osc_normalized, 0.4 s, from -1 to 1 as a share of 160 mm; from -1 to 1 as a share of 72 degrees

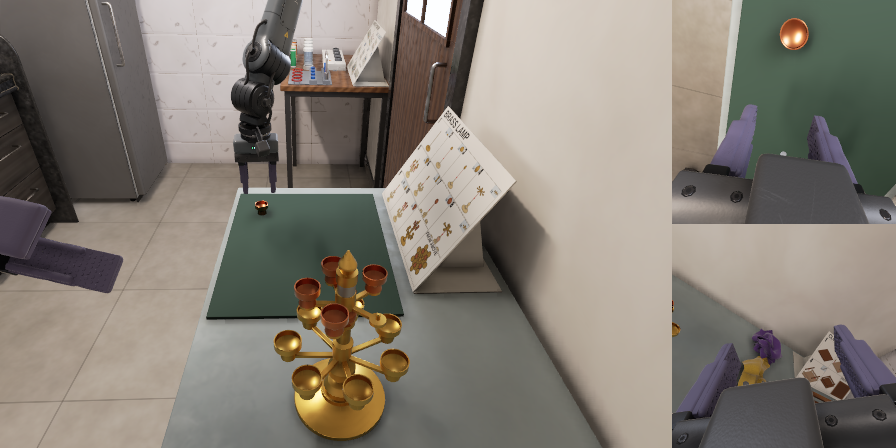R 398 -169 430, 89 42 -17, 38 -48 79, 94. L 58 392 127, 0 0 -100, 77 63 0, 52. Base. Camera 651 -263 597, -42 72 -55, 85 52 3

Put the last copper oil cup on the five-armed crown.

[0.000, 0.000, 0.000, 0.000, 0.000, 0.000, -1.00, -0.219, 0.256, -0.178, 0.000, 0.001, 0.062, -0.11, 0.000, 0.000, 0.000]
